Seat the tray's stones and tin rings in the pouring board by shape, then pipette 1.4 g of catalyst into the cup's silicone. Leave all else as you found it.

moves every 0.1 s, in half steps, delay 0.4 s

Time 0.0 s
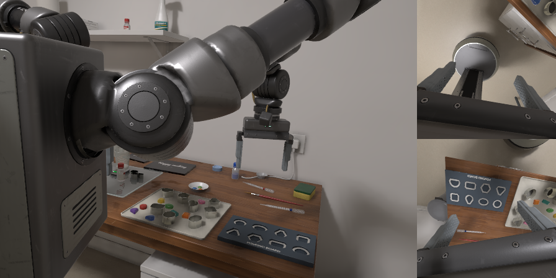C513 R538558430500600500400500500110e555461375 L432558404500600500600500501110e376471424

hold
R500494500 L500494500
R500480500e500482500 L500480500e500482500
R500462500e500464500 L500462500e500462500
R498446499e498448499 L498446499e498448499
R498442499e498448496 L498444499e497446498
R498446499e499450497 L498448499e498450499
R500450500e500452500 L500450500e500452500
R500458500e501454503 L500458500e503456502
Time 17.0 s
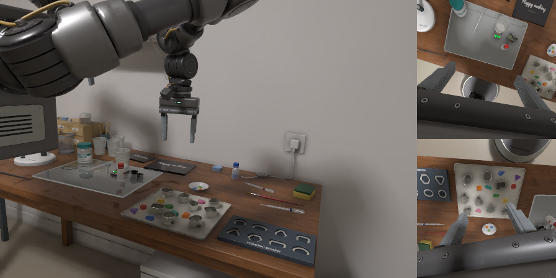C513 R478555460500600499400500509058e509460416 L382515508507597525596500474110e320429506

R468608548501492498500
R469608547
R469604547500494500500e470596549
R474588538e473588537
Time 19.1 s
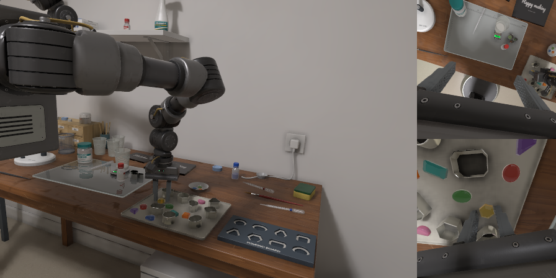C513 R464610481500600500400500502031e496504443 L382515508507597525596500474110e320430506

hold
R500500500500500500497
hold
R500500500500500500497
hold
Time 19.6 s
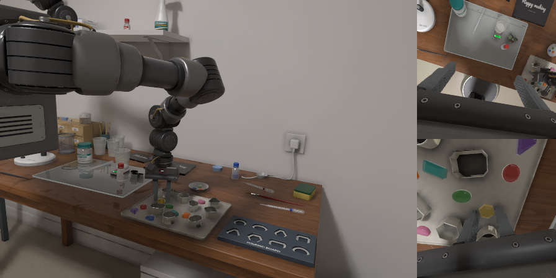C513 R464610481500600500400500502028e496504443 L382515508507597525596500474110e320430506

hold
hold
R500492500
R500480500
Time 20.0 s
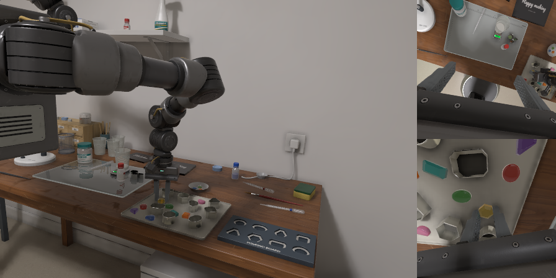C513 R464610482500600500400500502024e496504443 L382515508507597525596500474110e320430506

R500466500
R499456497
R513456489
R536466475500498500500
R567476456500496500500e553472448
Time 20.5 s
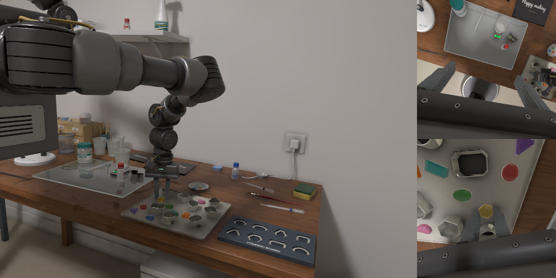C513 R464607482500600500400500502024e497502443 L382515508507597525596500474110e320430506

R591480439500494500500e564468429
R607480429500494500500
R612484425500494500500
R610488424500494500500
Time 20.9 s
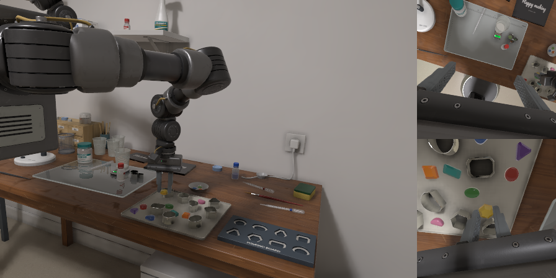C513 R470600477500600500400500501024e502497437 L382515508507597525596500474110e320429506

R610494424498492499500e559506396
R613498424498492499500e554506392
R614502425500492500500
R613504424500494500500e539512395
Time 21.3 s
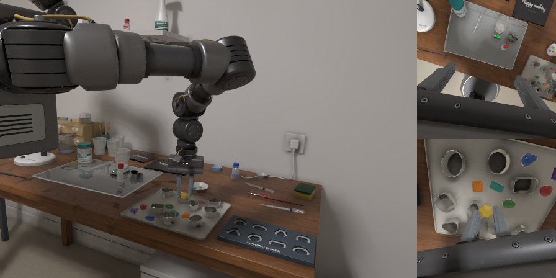C513 R490597464500600501400500497024e516492420 L382515508507597525596500474110e320429506

R610508424500494500500
R610510424500494500500
R610514427500492500500
R602520433
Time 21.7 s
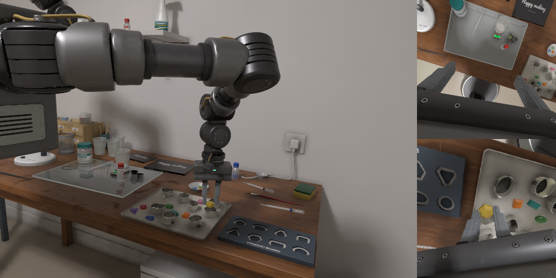C513 R512597449500600500400500492024e524494399 L382515508507597525596500474110e320429506

R583526445499496497500
R556524462499496497500
R528514482
R508504495
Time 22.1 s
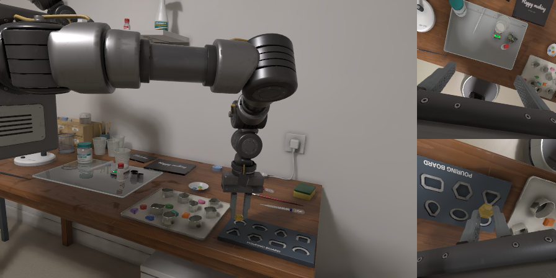C513 R530599437499600500401499488024e527496387 L382515508507597525596500474110e320429506

hold
hold
R497512501
R497526501
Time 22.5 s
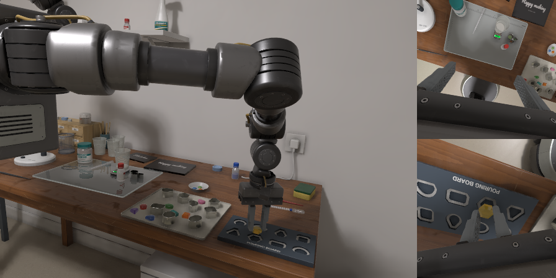C513 R540603430500600500401500486024e528498381 L382515508507597525596500474110e320429506

R497530501
R497524501
R499514502
R500510500
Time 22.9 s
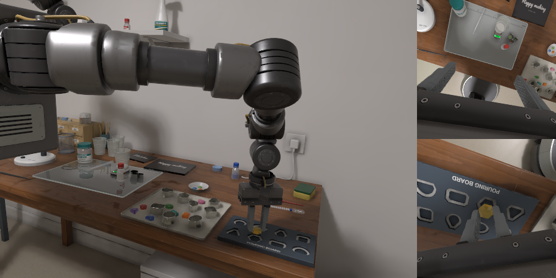C513 R539605431500600500401500486024e528500382 L382515508507597525596500474110e320429506

R500504500
hold
hold
R500496500
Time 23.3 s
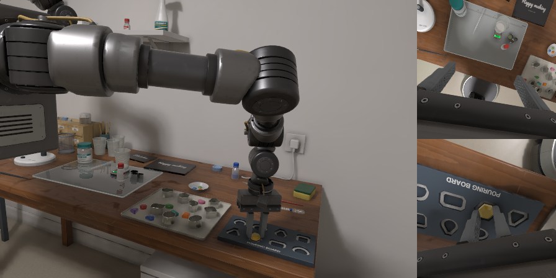C513 R539608431500600500401500486024e528502383 L382515508507597525596500474110e320429506

R499492497
R499496497
R499504497
hold
hold
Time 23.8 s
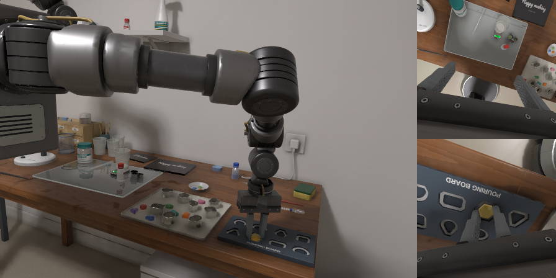C513 R539608431500600500401500486024e528502383 L382515508507597525596500474110e320429506

hold
R499500502500500500507
hold
hold
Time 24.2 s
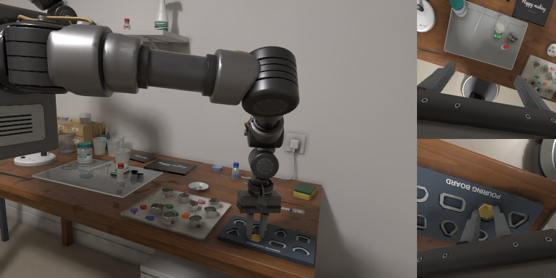C513 R539609430500600500401500486024e528502382 L382515508507597525596500474110e320429506

hold
R500498500
R500494500
R500486500
R500480500
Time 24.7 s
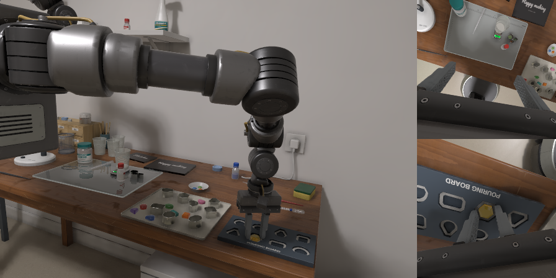C513 R539609430500600500401500486031e528502382 L382515508507597525596500474110e320429506

R497474501500498500500
R478472510500486500500
R455472524500472500500
R427472539500456500500
R409472550500444500500e493474545
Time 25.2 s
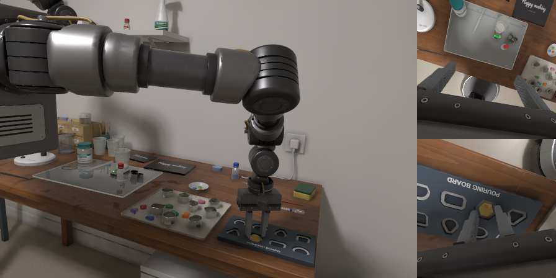C513 R539606430500600500401500486031e528500381 L382515508507597525596500474110e320429506

R396476556500430500500
R391484555499420502500
R390494557499412502500
R392504558500412500500
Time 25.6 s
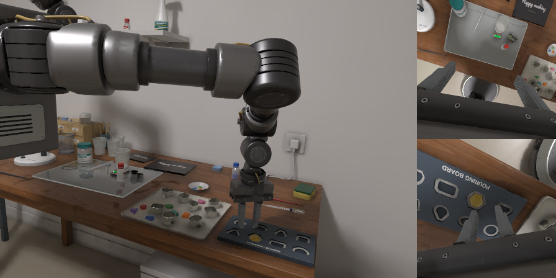C513 R532601434500600500404500471031e528498383 L382515508507597525596500474110e320429506

R393512556500422500500e469500593
R396518556500434500500e463508595
R412518547499448502500e462506585
R434516535500460500500e473510559
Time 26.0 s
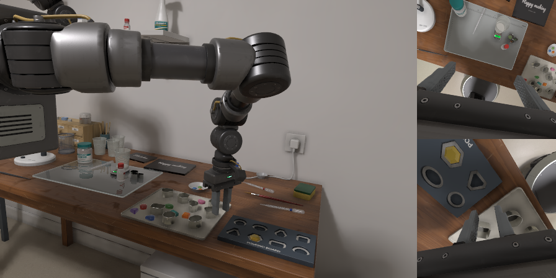C513 R509598446500600500436500423031e524495400 L382515508507597525596500474110e320429506

R465508519502476501500e484504530
R485506505
hold
hold
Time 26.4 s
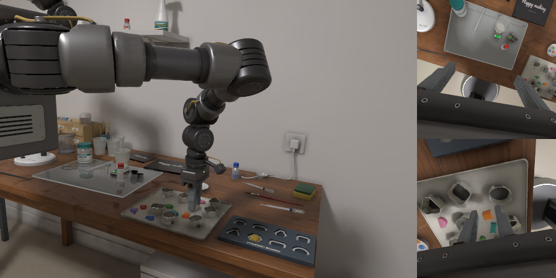C513 R491601456500600500472500404031e518496416 L382515508507597525596500474110e320429506

hold
R500518500
R500536500
R499544497
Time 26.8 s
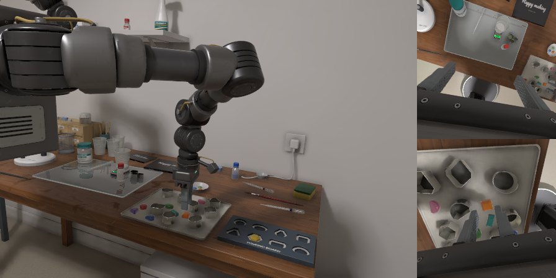C513 R488602458500600500480500402031e517496417 L382515508507597525596500473110e320430506

R501534498
R500520500
hold
hold
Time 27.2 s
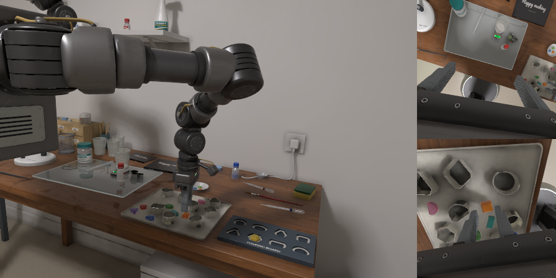C513 R488605458500600500480500402031e517499418 L382515508507597525596500474110e320430506

hold
hold
R501500498500498500497
hold
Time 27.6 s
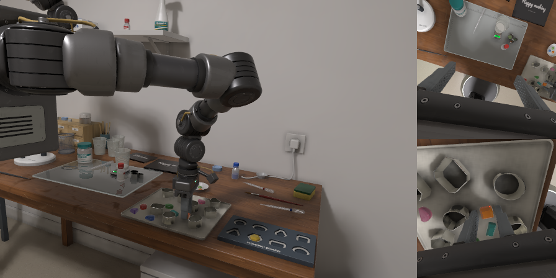C513 R488610458500600500479500402031e516502418 L382515508507597525596500474110e320430506

hold
R500498500500500500497
hold
R500500500500502500497
hold
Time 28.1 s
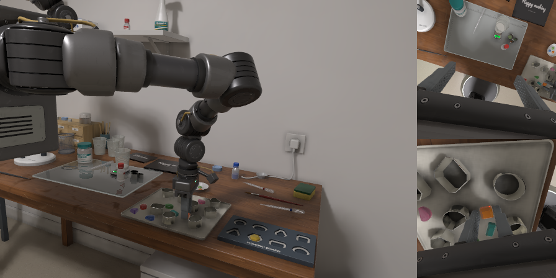C513 R488610457500600500480500402028e516502418 L382515508507597525596500474110e320430506

R500500500500500500497
hold
hold
R500494500500500500496
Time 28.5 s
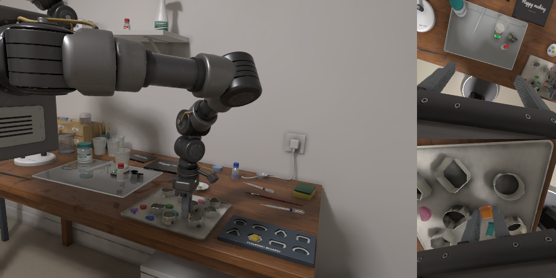C513 R488610458500600500480500402022e516502418 L382515508507597525596500474110e320430506

R498480499500500500508
R498466499
R500454500
R515456495
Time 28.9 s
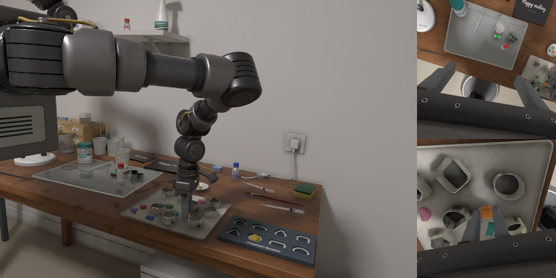C513 R488610458500600500480500402022e516502418 L382515508507597525596500474110e320430506

R541468490500502500500
R574478479500504500500
R605480470500506500500e533492427
R621480464500508500500e530498420
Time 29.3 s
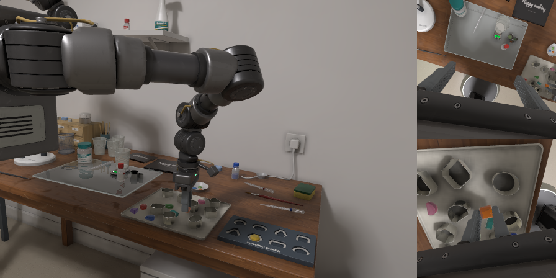C513 R489602457500600500480500402022e517497416 L382515508507597525596500474110e320430506

R628484464500508500500e527494425
R626492462498508499500
R628490464501508498500
R626496462499510497500
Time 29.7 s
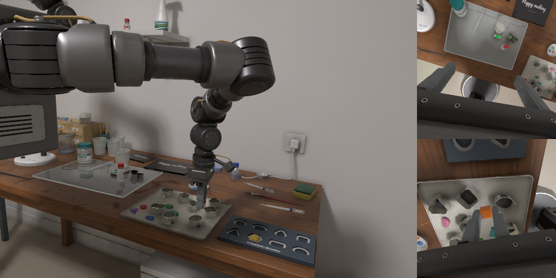C513 R503598453500600500477500403022e521495408 L382514508507597525596500474110e320429506

R631500463501510498500
R630504465500508500500
R629508462500508500500
R628510464498508499500
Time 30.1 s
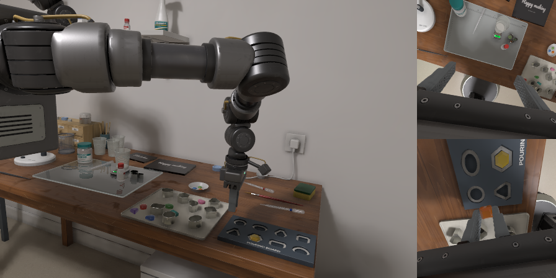C513 R527597446500600500472500404022e526494396 L382515508507597525596500474110e320429506

R627514465499508497500e490544527
R615520470501506498500
R595530471501506498500
R564526483
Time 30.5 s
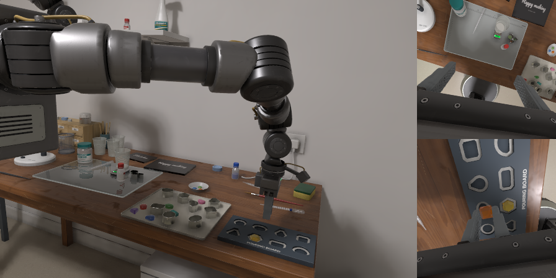C513 R551597439499600500467500406022e527496391 L382515508507597525596500474110e320429506

R530516493
hold
hold
hold
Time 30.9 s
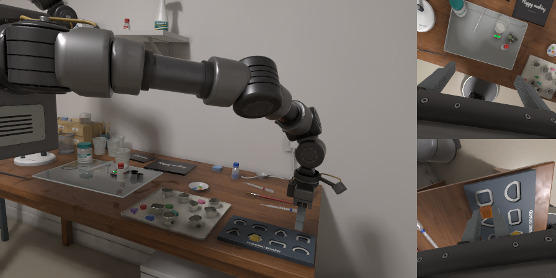C513 R571602433499600500463500407022e524505399 L382515508507597525596500474110e320429506

R498512499
R498526499
R497530501
R499522502
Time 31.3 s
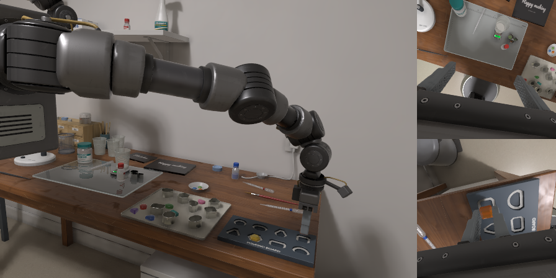C513 R573603433500600500462500407022e523509403 L382515508507597525596500474110e320429506

R499514502
R500510500
hold
hold
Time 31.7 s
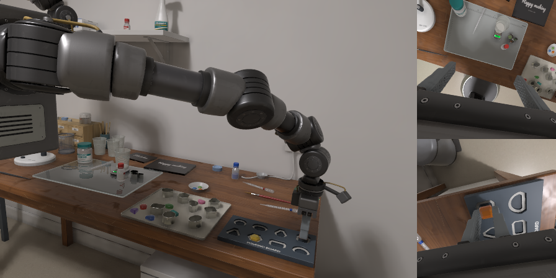C513 R573607433500600500462500407022e522512404 L382515508507597525596500474110e320429506

hold
hold
hold
R500500500500500500510
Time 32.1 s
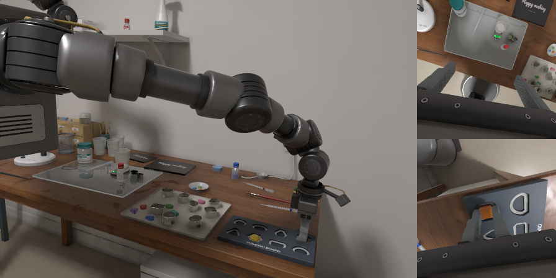C513 R573609433500600500462500407022e521514405 L382515508507597525596500474110e320429506

R500500500500500500507
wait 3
R500494500
R500486500
R500478500
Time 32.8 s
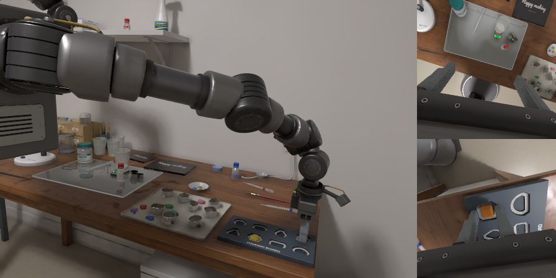C513 R573609433500600500462500407029e521514405 L382515508507597525596500474110e320429506

R496476500
R473476509
R443478521
R408474535500498500500
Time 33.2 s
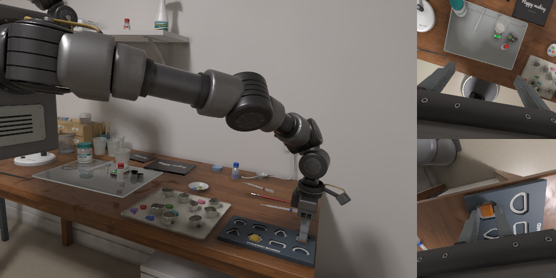C513 R573607433500600500462500407029e522512404 L382515508507597525596500474110e320429506

R384472544500496500500
R371474550500494500500e511466474
R367480552
R366488549499496502500
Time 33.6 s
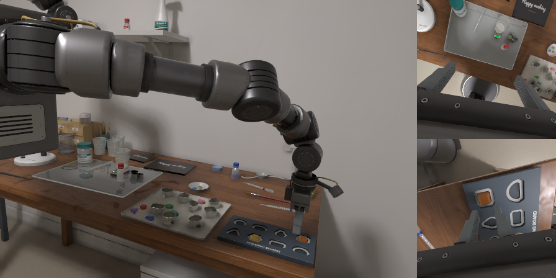C513 R567603435500600500462500407029e524507399 L382515508507597525596500474110e320429506

R365494551499496502500
R365498551499494502500
R366500549
R366500549501494503500e481502561
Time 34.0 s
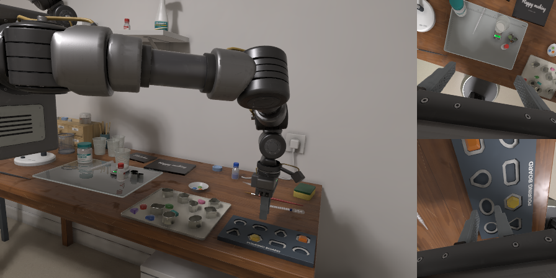C513 R540598445501600500465501406029e526500393 L382515508507597525596500474110e320429506

R368502551
R368506551499494502500
R368510551
R368514551499496502500
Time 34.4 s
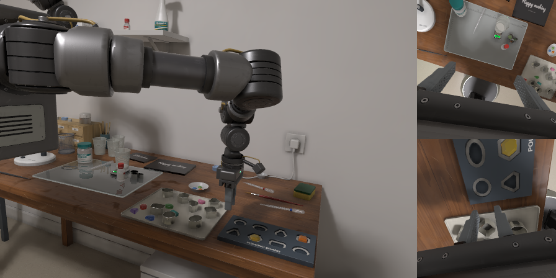C513 R515598455501600500468500405029e524501401 L382515508507597525596500474110e320429506

R371516550500496500500
R388516541500496500500e445520581
R411512534e454512563
R448508520502498501500e474506535
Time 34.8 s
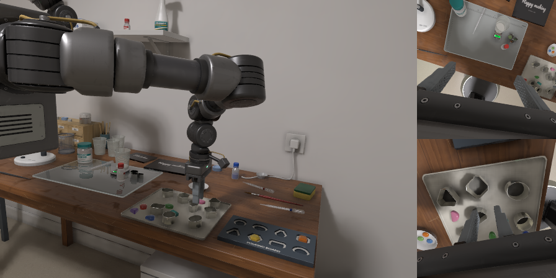C513 R491599465500600500471500404029e517504417 L382515508507597525596500474110e320429506

hold
R497500501
hold
hold
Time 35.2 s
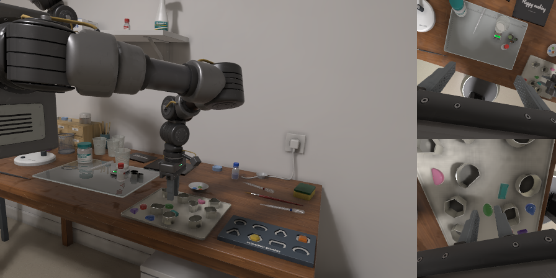C513 R473602472500600500473500404029e508507430 L382515508507597525596500474110e320429506

R498518499500496500500
R498536499500490500500
R499544497
R501532498
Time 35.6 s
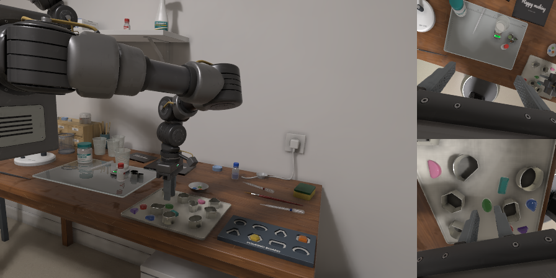C513 R472602472500600500473500404029e508507430 L382515508507597525596500474110e320430506

R501518498
hold
hold
hold
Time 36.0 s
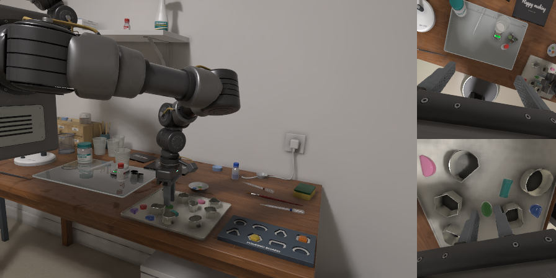C513 R472608472500600500477500403029e507511430 L382515508507597525596500474110e320430506

hold
R500500500500500500497
hold
R500500500500500500496
hold
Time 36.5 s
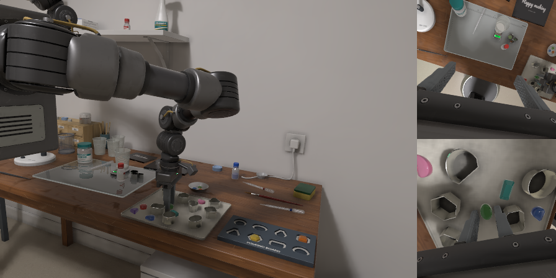C513 R472610471500600500477500403029e507512430 L382515508507597525596500474110e320430506

R500500500500500500497
hold
R500500500500500500497
hold
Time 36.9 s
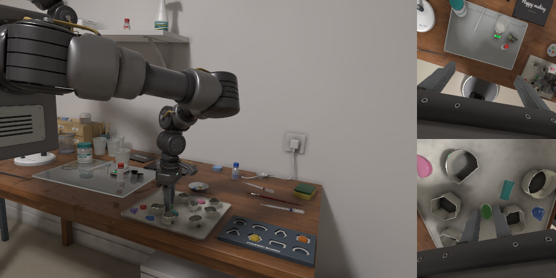C513 R472610472500600500478500403025e507512430 L382515508507597525596500474110e320430506

hold
hold
R500492500
R500480500
